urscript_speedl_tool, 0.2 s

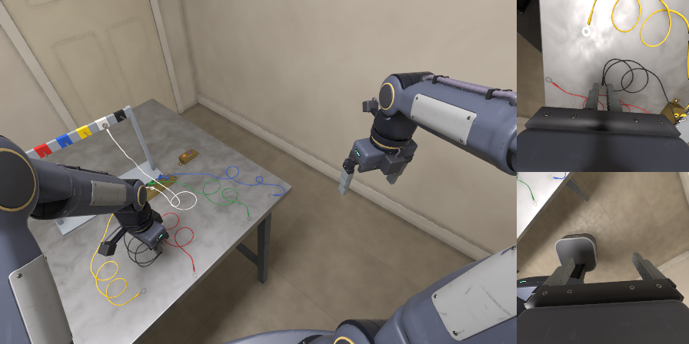R 243 472 394, 0 100 0, 97 0 26, 110. L -273 674 343, 0 100 0, -85 0 53, 14. Camera 1541, 0 74 67, 100 0 0

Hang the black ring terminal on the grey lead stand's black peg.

speedl(in_tool([-0.001, -0.002, -0.001, 0.00, 0.00, 0.00]), a=5) # right
rq_move(0) # right
speedl(in_tool([-0.003, -0.011, 0.076, 0.00, 0.00, -0.04]), a=5) # left
rq_move(223) # left
